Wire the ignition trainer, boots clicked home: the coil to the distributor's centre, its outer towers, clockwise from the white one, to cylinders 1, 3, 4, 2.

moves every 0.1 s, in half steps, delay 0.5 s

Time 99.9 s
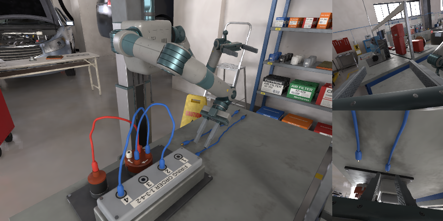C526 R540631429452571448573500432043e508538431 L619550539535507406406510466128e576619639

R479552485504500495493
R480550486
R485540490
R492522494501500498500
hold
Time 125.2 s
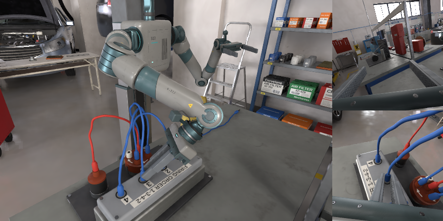C526 R485612365429570486479498598017e462535411 L619550539535507406407510466128e576619639

R497500500
R496504499
R496508499
R496512499
R496516499
R496520499
R496524499
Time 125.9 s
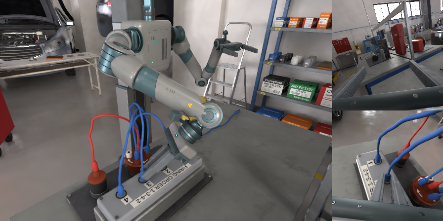C526 R485612365430570486479498598017e461534411 L619550539535507406407510466128e576619639

R496526499
R494530498
R494532498
R497502497500500500500
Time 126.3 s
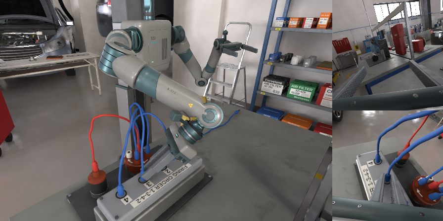C526 R485612365429569486479499598017e462535411 L619550539535507406406510466128e576619639

R497502497501498498500
hold
hold
hold
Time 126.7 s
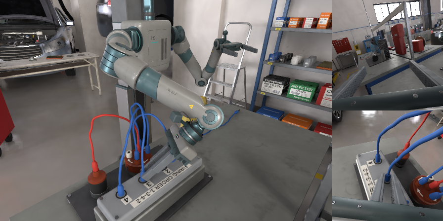C526 R485613365429569486480499598017e463536412 L619550540535507406406510466128e576619639

hold
R499498502500500500500
hold
hold
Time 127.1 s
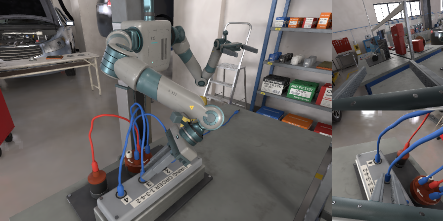C526 R485613365428569487480498598017e463536412 L619550539535507406406510466128e576619639

hold
hold
R499498502500498500510
R499498502500498500509
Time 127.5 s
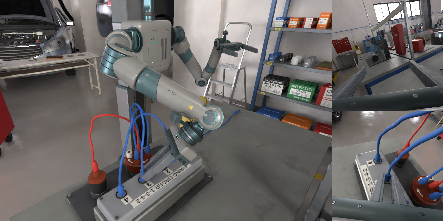C526 R485613365429569487480498598017e463536411 L619550539535507407407510466128e576619639

hold
hold
R503496503499498494500
R518484507500496484500
R535466511503496471500
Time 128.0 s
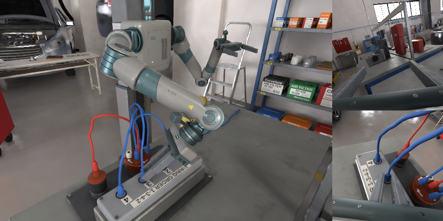C526 R485612364429569487480498598026e463536411 L619550539535507407407510466128e576619639

R553448515506498461500
R561440514512494466500
R558442508520482482500
R558450496528466500500
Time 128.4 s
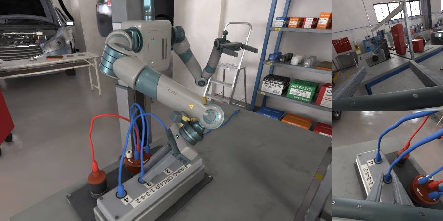C526 R486612364430570487480498598025e462535411 L619550539535507407407510466128e576619639

R566460476535452511500
R574470475539446516500
R577480491539444519500
R574490519539444519500
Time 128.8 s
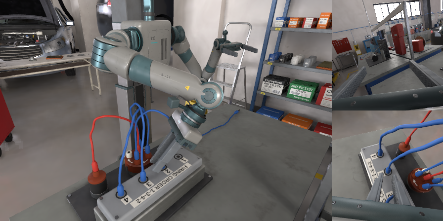C526 R494604366445583489476497597026e456530411 L618550539535507406407510466128e576619639

R569498546539442519500e593510535
R561506568539442519500e570506528
R555508578540442517500e558498524
R550512584542442518500e552494525
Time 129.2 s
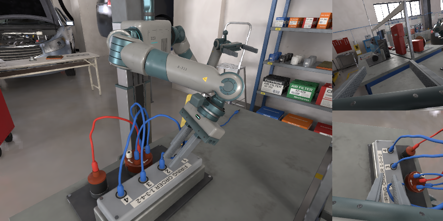C526 R506598363444582492453476585026e469528413 L619550539535507407407510466128e576619639

R547512588542442518500e545494524
R543514589542442518500e549488525
R540514590542442518500e547490525
R538514590543442520500e544498525
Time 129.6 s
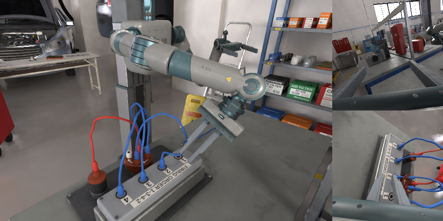C526 R518598370438578490432453556026e485529418 L619550539535507407407510466128e576619639

R536514592545442518500e539508522
R535516593545442518504e541498526
R531518592543444517500e544490528
R528518592542444518503e547492531
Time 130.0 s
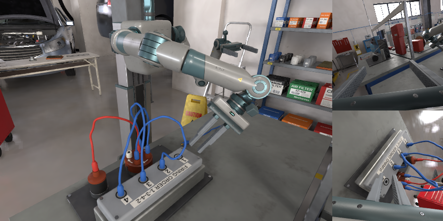C526 R526600385434573486425436517026e492528421 L619550539535507407407510466128e576619639

R524516594542444518500
R520518596543442520500
R515520595545442518500e532500524
R508522594543442517505e535490526
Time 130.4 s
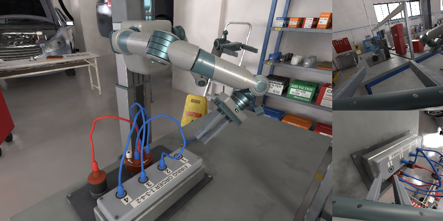C526 R533603400432570480435429474030e499526425 L619550539535507406407510466128e576619639

R501520597542442518500e529490524
R491522596542442518503e526502519
R484524595543444520500e520512514
R478530590543444520500
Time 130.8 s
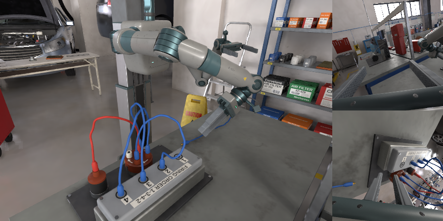C526 R537607416432568474458434438033e505525429 L619550539535507406406510466128e576619639

R472536588543444520500
R471546580543442517504
R470556568543444517500
R470562553539448516500
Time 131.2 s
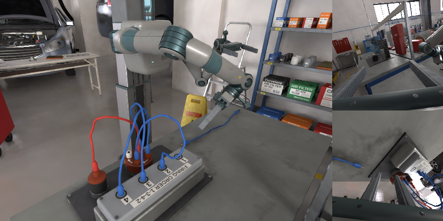C526 R538610432435568467491449414041e510524433 L619550539535507406406510466128e576619639

R474564535534454515500
R479558519528464513500
R485550506521474509500e502528501
R489536501513484506500e498518499 Le508504496
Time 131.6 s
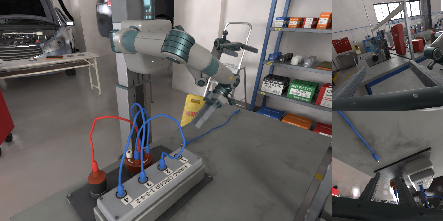C526 R534617447439570462526473407045e512527434 L619550539535507406406510466128e575619640

R493520499
R496506499503496500500
hold
hold
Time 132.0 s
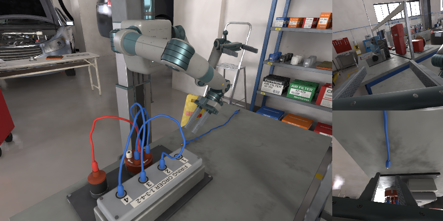C526 R530628453443572461552494414045e512534434 L619550539535507406406510466128e575619640

hold
hold
hold
hold
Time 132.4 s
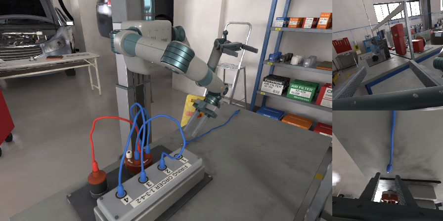C526 R530632453444573461556499417045e512537434 L619550539535507406406510466128e576619639

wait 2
R492510494501500498496
R489524488501502498490
R484540485503502500500
R483548483504502498500
R484546487
R486538491501502498500
hold
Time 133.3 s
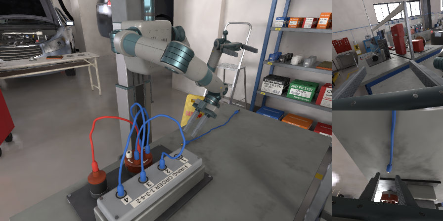C526 R529632452444573461556499417043e511537434 L619550539535507406406510466128e576619639

R496510499498500499497
R497502500
R497500500500500500469
hold
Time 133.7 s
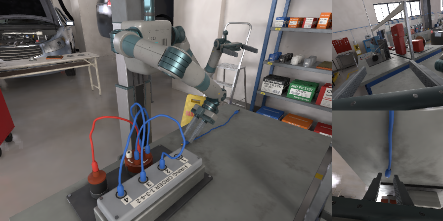C526 R527639450444574463555500417035e509542432 L619550539535507406406510466128e576619639

hold
hold
hold
hold
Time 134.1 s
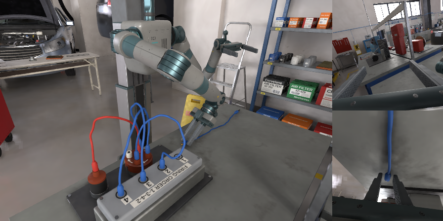C526 R526642449444574463555500417032e509544432 L619550539535507406406510466128e576619639

R497478500502500494500
R497456500504502488500
R495434496506506479500
R485424490507510472500e428430449
R461416478512514463500e379420430
R438410468514516455500
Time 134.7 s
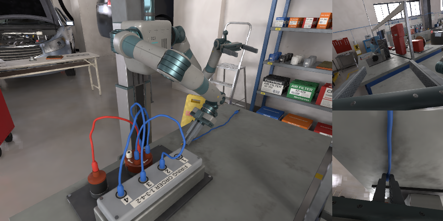C526 R526642449444574463555500416010e509544432 L619550539535507406406510466128e576619639

R418410459516518449500
R410412455516518449500e257436434
R408424458516516451500e253454458
R412434462515516453500e255476484
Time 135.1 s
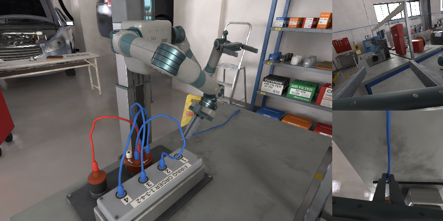C526 R526633449451580466553497415010e501536426 L619550539535507406406510466128e576619639

R413446468513514456500
R413456468513514459500
R412466469512514460500
R410474471512514460500
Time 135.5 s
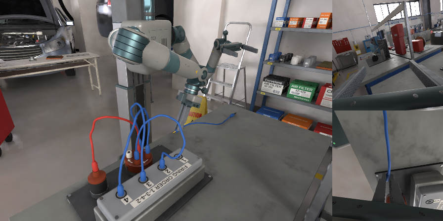C526 R514619442473594477543490410010e467522413 L619550539535507406406510466128e576619639

R409480472510514462500
R408486477512512460500
R406490473512512460500
R403494470511514458500e317558658 L500500503
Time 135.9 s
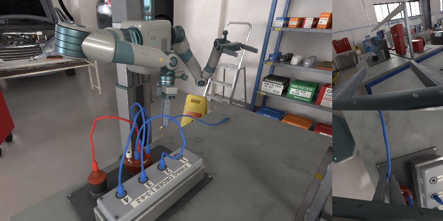C526 R499609436498599487532488406010e425521412 L619550539535507406406510466128e576619639

R403496457513514456500e343524661
R410500440511516455500
R433500417512516453500
R471506399513518449500
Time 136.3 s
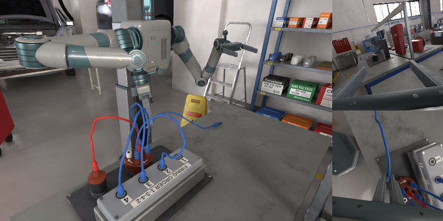C526 R484605431520598493521488403010e386533427 L619550539535507406406510466128e576619639

R500514392513518449500
R515522406510516459500e509540495
R514526432504512473500e513532487
R512526463501506486500
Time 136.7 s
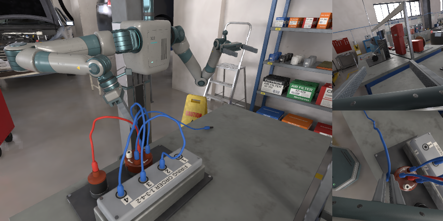C526 R468605424544590498511492401010e358540453 L618550539535507406406510466128e576619639

R506520487
R504510498
hold
R500500503
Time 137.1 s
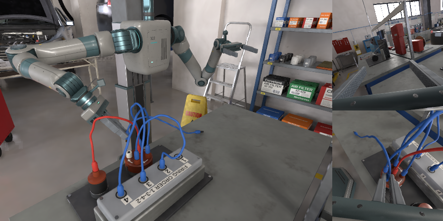C526 R465607407567574500500499400010e354544460 L619550539535507406406510466128e576619639

hold
hold
hold
hold
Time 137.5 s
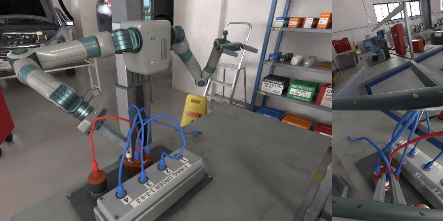C526 R466611402572569498497500400013e355547459 L619550539535507406406510466128e576619639

hold
R503496505
hold
hold
